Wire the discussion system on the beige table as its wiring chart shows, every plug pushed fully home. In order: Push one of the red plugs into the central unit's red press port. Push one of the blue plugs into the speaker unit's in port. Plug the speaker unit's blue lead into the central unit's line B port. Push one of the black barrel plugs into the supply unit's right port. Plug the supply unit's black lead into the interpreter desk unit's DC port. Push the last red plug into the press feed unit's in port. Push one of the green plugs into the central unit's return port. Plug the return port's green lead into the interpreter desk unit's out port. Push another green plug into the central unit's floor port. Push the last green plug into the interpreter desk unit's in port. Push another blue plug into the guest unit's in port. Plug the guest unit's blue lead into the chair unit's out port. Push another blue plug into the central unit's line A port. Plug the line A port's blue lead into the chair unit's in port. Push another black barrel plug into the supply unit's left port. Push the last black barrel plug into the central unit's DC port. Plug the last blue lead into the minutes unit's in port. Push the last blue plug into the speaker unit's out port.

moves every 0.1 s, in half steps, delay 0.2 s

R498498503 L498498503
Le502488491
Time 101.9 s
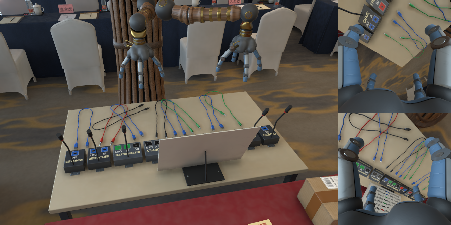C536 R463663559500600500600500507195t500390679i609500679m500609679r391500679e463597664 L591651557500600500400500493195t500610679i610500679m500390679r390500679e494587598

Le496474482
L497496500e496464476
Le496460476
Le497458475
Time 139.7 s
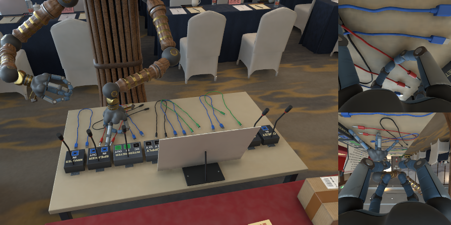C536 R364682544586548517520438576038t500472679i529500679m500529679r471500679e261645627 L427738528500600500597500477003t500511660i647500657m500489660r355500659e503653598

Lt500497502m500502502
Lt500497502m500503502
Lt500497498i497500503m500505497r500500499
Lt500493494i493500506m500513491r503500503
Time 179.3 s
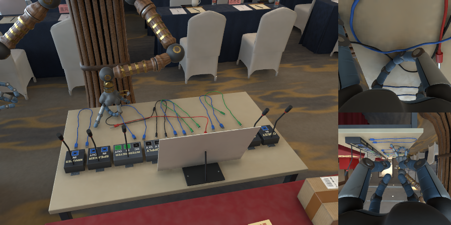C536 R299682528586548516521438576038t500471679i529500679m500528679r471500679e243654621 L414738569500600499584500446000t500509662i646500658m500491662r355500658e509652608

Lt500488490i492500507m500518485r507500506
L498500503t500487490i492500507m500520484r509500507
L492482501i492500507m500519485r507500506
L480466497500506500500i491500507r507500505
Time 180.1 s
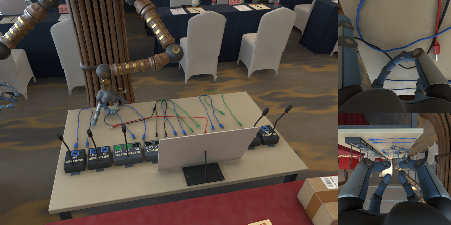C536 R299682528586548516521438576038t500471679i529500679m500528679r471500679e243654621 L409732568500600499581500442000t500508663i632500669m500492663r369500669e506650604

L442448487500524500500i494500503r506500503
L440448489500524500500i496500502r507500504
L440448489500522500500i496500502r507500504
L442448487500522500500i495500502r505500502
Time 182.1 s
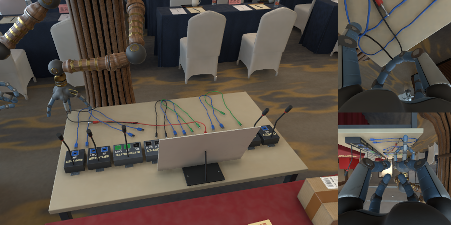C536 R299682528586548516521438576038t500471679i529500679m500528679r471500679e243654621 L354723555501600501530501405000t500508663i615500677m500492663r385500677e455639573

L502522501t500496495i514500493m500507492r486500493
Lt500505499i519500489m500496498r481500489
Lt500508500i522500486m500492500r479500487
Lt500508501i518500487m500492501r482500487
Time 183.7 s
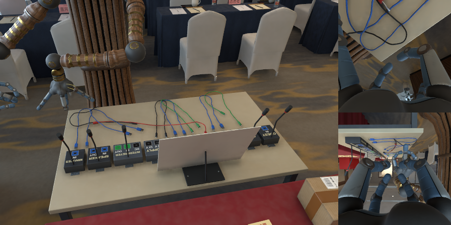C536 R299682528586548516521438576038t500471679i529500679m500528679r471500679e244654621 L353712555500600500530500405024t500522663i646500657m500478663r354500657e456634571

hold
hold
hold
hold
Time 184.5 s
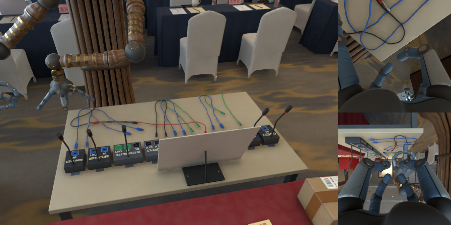C536 R299682528586548516521438576038t500471679i529500679m500528679r471500679e243654621 L353712555500600500530500405024t500522663i646500657m500478663r354500657e456634571

hold
hold
hold
hold
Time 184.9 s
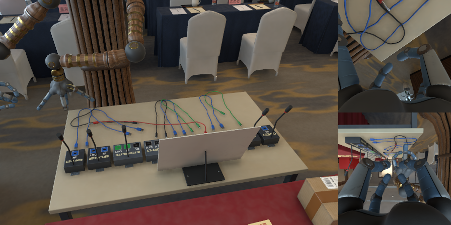C536 R299682528586548516521438576038t500471679i529500679m500528679r471500679e243654621 L353712555500600500530500405024t500522663i646500657m500478663r354500657e456634571

hold
hold
hold
hold
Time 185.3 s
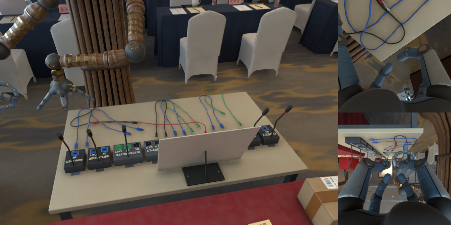C536 R299682528586548516521438576038t500471679i529500679m500528679r471500679e243654621 L353712555500600500530500405024t500522663i646500657m500478663r354500657e456634571

hold
hold
hold
hold
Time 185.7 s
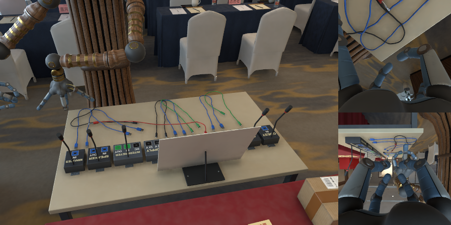C536 R299682528586548516521438576038t500471679i529500679m500528679r471500679e243654621 L353712555500600500530500405024t500522663i646500657m500478663r354500657e456634571

hold
hold
hold
hold
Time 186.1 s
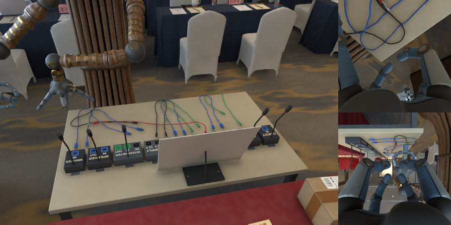C536 R299682528586548516521438576038t500471679i529500679m500528679r471500679e243654621 L353712555500600500530500405024t500522663i646500657m500478663r354500657e456634571

hold
L522496495500484500500
L543494488500468500500
L550494486500464500500
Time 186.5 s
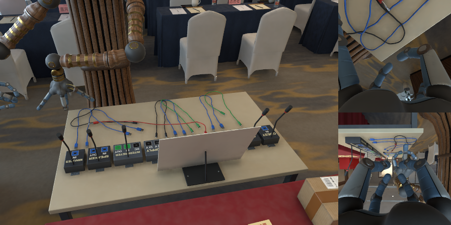C536 R299682528586548516521438576038t500471679i529500679m500528679r471500679e244654621 L353712555500600500532500405024t500522663i646500657m500478663r354500657e457634572

L548496487500464500500
L547498486500464500500
L547496486500464500500
L550496486501464498500
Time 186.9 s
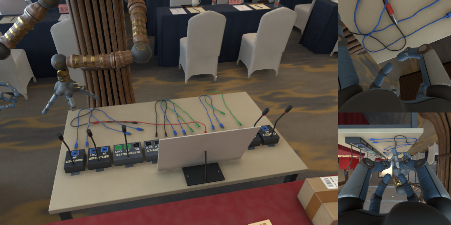C536 R299682528586548516521438576038t500471679i529500679m500528679r471500679e244654621 L364711551499600500557500418024t500522663i646500657m500478663r354500657e467638575

L550496486501464498500e533504510
L548494484500466500500
L547494486498466499500
L547496486498464499500
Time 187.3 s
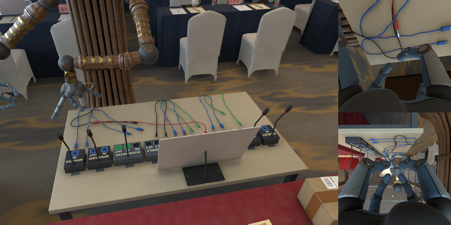C536 R299682528586548516521438576038t500471679i529500679m500528679r471500679e243655621 L374710547500600500578500437024t500522663i646500657m500478663r354500657e475640578

L548496484500464500500
L548496487500464500500
R508498503 L548496487501464498500
R540498511501502498500 L548494484501464498500
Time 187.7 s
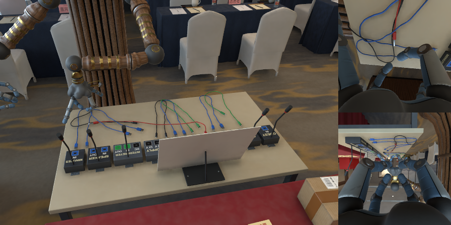C536 R299682528586548516521438576038t500471679i529500679m500528679r471500679e243654621 L384709543499600500592500461024t500522663i646500657m500478663r354500657e483643583

R573498517504506498500e520528513 L548494484500464500500
R589498519504506498500e523530516 L548496487500466500500
R591498521504506498500e527532514 L548496487500466500500
R589498519504506498500e529534512 L548496484498464499500
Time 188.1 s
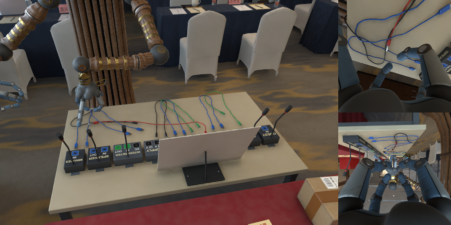C536 R310682530587547514522437574038t500471679i529500679m500528679r471500679e247660625 L395709540500600500599500488024t500522663i646500657m500478663r354500657e489646588

R588498518504506498500e530532511 L548496484498464499500
R589498519505506497500e531532509 L547496486500464500500
R588498521505506497500e531530509 L547496486500464500500
R588498521502506497500e534530509 L550494486500464500500
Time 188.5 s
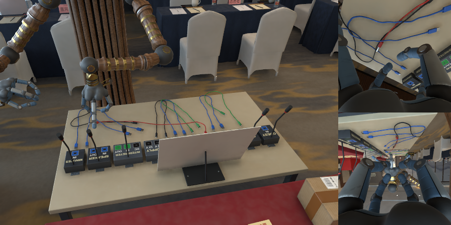C536 R329682534588546512525434571038t500471679i529500679m500528679r471500679e254667628 L405708536500600500599500516024t500522663i646500657m500478663r354500657e494648593

R589498519502506497500e535528507 L548494487501464498500
R589500519504506498500e535528504 L548496487501464498500
R582500519504506498500e532526502 L548496484498464499500
R551498512 L548496484498466499500
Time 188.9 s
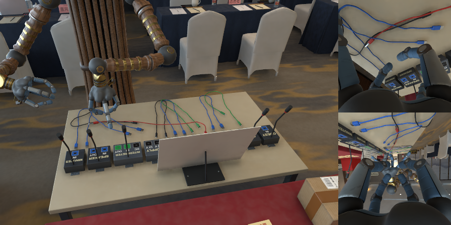C536 R349682538589544510526431568038t500471679i529500679m500528679r471500679e261673630 L416707532500600501590500543024t500522663i646500657m500478663r354500657e497650597

L547496486500466500500e513502513
R500498503 L547494486500464500500e513502513
L547494486500464500500e510504513
L548496487500464500500e510506513
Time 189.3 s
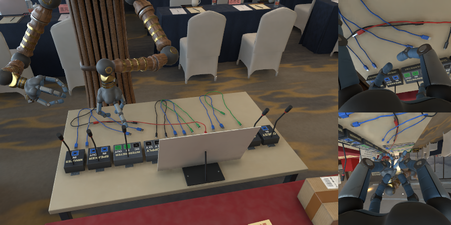C536 R358682539590543508527430566038t500471679i529500679m500528679r471500679e264675630 L426706528500600500575500566024t500522663i646500657m500478663r354500657e501652601

L548496484498464499500e519490505
L547500486498464499500e526478500
L544506486500466500500e518488504
L535524492500474500500e504508511
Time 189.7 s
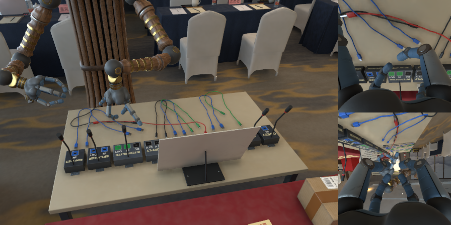C536 R358682539590543508527430566038t500471679i529500679m500528679r471500679e264675630 L437706525500600500553500585024t500522663i646500657m500478663r354500657e505650603

L525546494500482500500e496518515
L515570497e489524517
L507582501498498499500e485526516
L500554503
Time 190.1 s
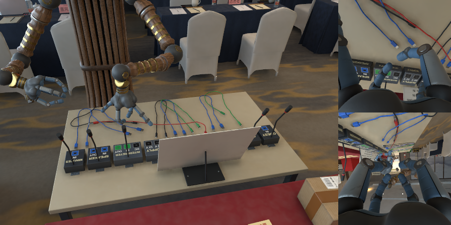C536 R358682539590543508527430566038t500471679i529500679m500528679r471500679e264676630 L443712522500600500537500593024t500522663i646500657m500478663r354500657e506652605

L499516504
hold
hold
L504526501
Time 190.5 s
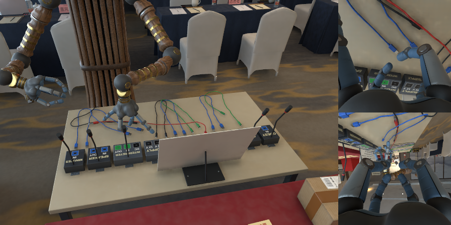C536 R358682539590543508527430566038t500471679i529500679m500528679r471500679e264675631 L444723522500600500536500593024t500522663i646500657m500478663r354500657e504656608

L507552501500502500500
L506554502
L503546502
L503538502
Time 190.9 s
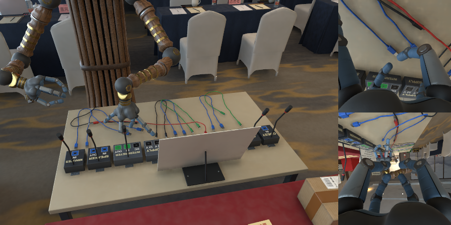C536 R358683539590543508527430566038t500471679i529500679m500528679r471500679e264675630 L445731522500600500537500593024t500522663i646500657m500478663r354500657e502659609

L502528501
L500514503
L502506504
Lt500496501m500504501
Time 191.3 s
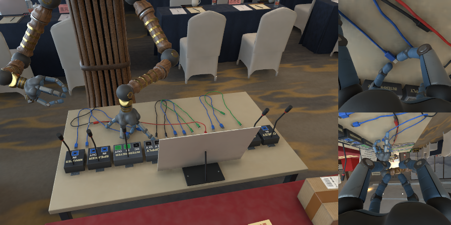C536 R358682539590543508527430566038t500471679i529500679m500528679r471500679e264675630 L445738522500600500537500593023t500521662i646500657m500479662r354500657e500661610

hold
hold
Lt500497501m500504501
Lt500497501
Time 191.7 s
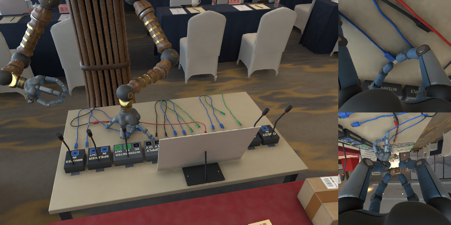C536 R358682539590543508527430566038t500471679i529500679m500528679r471500679e264675630 L445738522500600500537500593016t500518662i646500657m500482662r354500657e501661610

Lt500497501m500503501
Lt500501501m500499501
Lt500495496i496500503m500509494r502500502
Lt500489491i493500506m500518486r506500505
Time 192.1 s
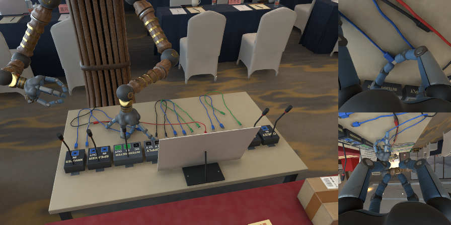C536 R358682539590543508527430566038t500471679i529500679m500528679r471500679e264675630 L445738522500600500537500593009t500514662i646500657m500485662r354500657e501661610

Lt500484488i492500506m500524480r509500508
L500494503i492500506r508500507e505492494
L499478504i492500506m500522482r508500506
L494464508498498503500t500486489i492500506r509500507
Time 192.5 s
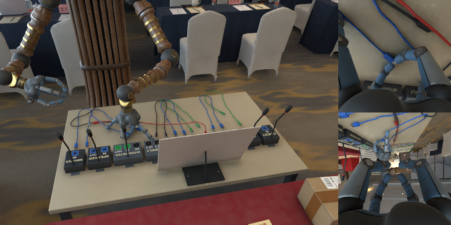C536 R358682539590543508527430566038t500471679i529500679m500528679r471500679e264675630 L445738522500600500537500593005t500512660i642500661m500488660r358500662e501660610

L488456516497494508500i492500505r506500504
L482452526494486513500i492500505
L471450536492480519500i492500505r501500501
L465448541493476522500i493500504r504500502
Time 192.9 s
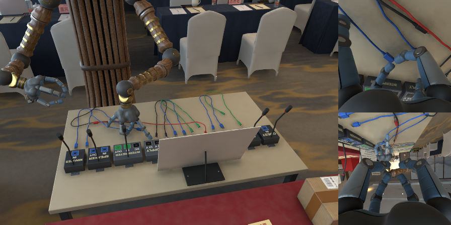C536 R358682539590543508527430566038t500471679i529500679m500528679r471500679e264675630 L443730524496600498534503594005t500512660i631500668m500487660r370500670e504662615

L462446544493476525500i493500504e498536557
L462446544493476525500i493500504e494536559
L461448546495476526500i494500503r505500502e484540562
R518502506502500494500 L460448545496476528500i494500503r505500503e476542560
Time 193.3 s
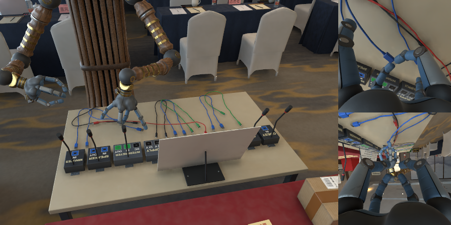C536 R358682539590543508527430566038t500471679i529500679m500528679r471500679e264675630 L435718533481597489515514598005t500512660i622500673m500488660r374500673e504670629

R548506517502500484500 L460448545496476528500r506500503e469542559
R570508525505500478500 L461448546497478526500
R576508527504500475500 L461448546499478527500
R574508525504500475500 L461448546500478528500r503500501
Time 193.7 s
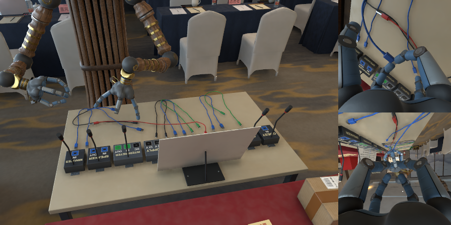C536 R363683541592537509523428565038t500471679i529500679m500528679r471500679e268678632 L426708541466592481495518598005t500512660i616500676m500488660r379500675e499678640

R574510525506500477500e553528524 L461448546500480528500
R574510525506500477500e522512515 L468460534500486523500
R571508526504500475500e499500504 L485482516501494511500
R554508519504500482500e493498499
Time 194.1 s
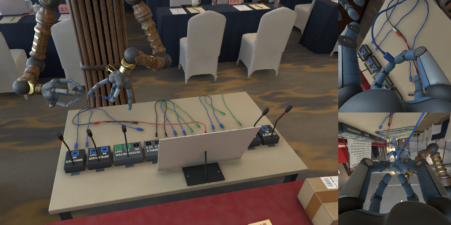C536 R380685546598519510509422562038t500471679i529500679m500528679r471500679e281687638 L417696551451583473475516595005t500512660i616500677m500488660r384500677e487687654

R525504510e497498498
R505500504e498498499
L500498503
hold
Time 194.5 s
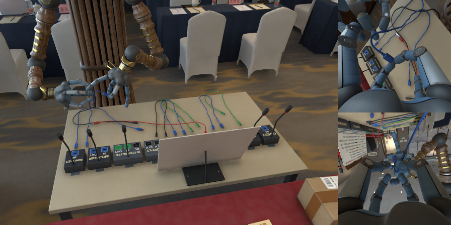C536 R391686550599506510499420560038t500471679i529500679m500528679r471500679e281686638 L415694552448581472472514595005t500512660i616500677m499488660r384500677e485688656

hold
hold
hold
hold
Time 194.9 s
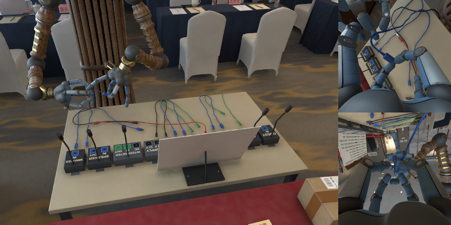C536 R391686550599506510499420560038t500471679i529500679m500528679r471500679e281686638 L415694552448581472472514595005t500512660i616500677m499488660r384500677e485688656

Ri499499500
hold
hold
R526510505e488494486 Lt500485488m501523480r501500500
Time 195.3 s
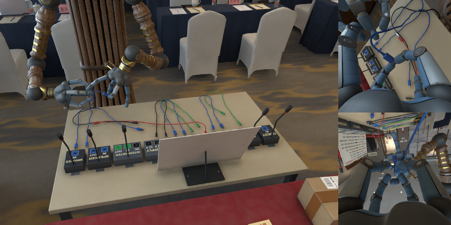C536 R391686550599506510499420560038t500471679i529500679m500528679r471500679e281686638 L415694552448581472472514595005t500512660i616500677m499488660r384500677e485688656

R551520510501502498500i500501500e474486472
R554518512506504499500e473484473
R544512509510508503500e483490486
R534500509516514505500e475486496
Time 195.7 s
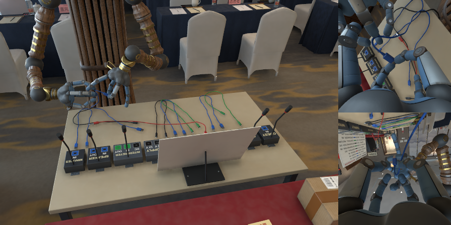C536 R397688550599506510498420560038t500471679i528499679m500528679r471500679e278685635 L415694552448581472472514595005t500512660i616500677m499487660r385500677e485689656

R524492509523520506500e455474492
R519490508528522507500e444464487
R518490506528520504500e449462478
R519492505519514502500e472476481
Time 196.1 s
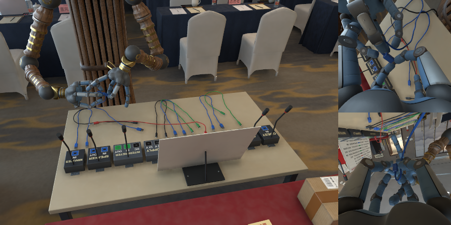C536 R405689552600509500508412546038t500471679i528500679m500528679r471500679e268679632 L415694552448581472472514595005t500512660i616500677m499487660r385500677e485689656

R520496503509508502500e494494488
R515498504e505502494
Re504502498
Ri502501501
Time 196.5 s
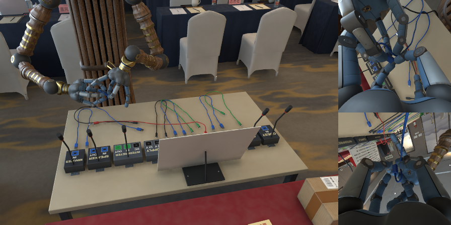C536 R409688552599511493513407534038t500471679i527500678m500528679r471500679e264675629 L415694552448581472472514595005t500511660i616500677m499487660r385500677e485688656

Rt500505500i497500501m500496500r505500500
hold
Rt500505500i497500501m500495500r505500500
Rt500505500i495500500m500495500r506500500
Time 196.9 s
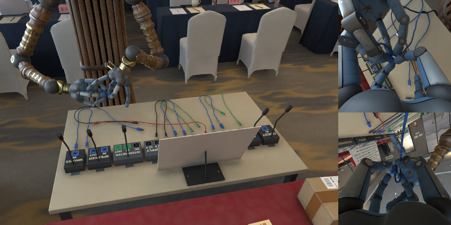C536 R409688552599511493513407534033t500474679i526500678m500527679r473500679e264675629 L415694552448581472472514595005t500511660i616500677m499487660r385500677e485688656

Rt500505500i500501500m500495500r506500500
Rt500505500m500495500r506500500
Rt500505500m500495500r506500500
Rt500505500m500495500r501500499
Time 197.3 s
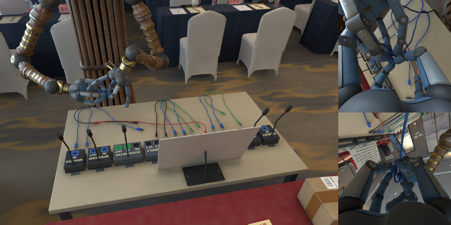C536 R409688552599511493513407534021t500480679i525500679m500521679r479500680e264675629 L416694552448581472472514595004t500511660i616500677m500487660r385500677e485688656

R504498501t500505500m500499500
Rt500506500
Rt500504499
Rt500511493i484500492m500482490r517500491
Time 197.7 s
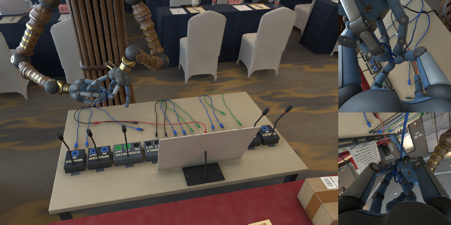C536 R409688552599511493513407534013t500486679i526500679m500518680r481500679e264675629 L415694552448581472472514595004t500511660i616500677m500487660r385500677e485688656

Rt500521486i469500482m500466478r532500480
Rt500528479i460500472m500456467r541500469
Rt500527480i470500478m499458468r538500471 Lt500487489i503500499m500522482r496500499
Rm499459469 Lt500495495i514500493m500512491r486500493
